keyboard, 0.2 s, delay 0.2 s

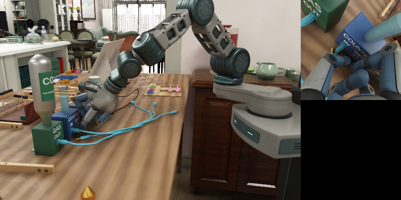R -220 339 833, -59 80 11, 17 0 99, 2, tips 0 -14 158, 21 0 125, 0 7 158, 23 0 99. Base. Camera 380, 0 29 96, 100 0 0

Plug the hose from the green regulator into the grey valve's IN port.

> z9 middle 0 4 0
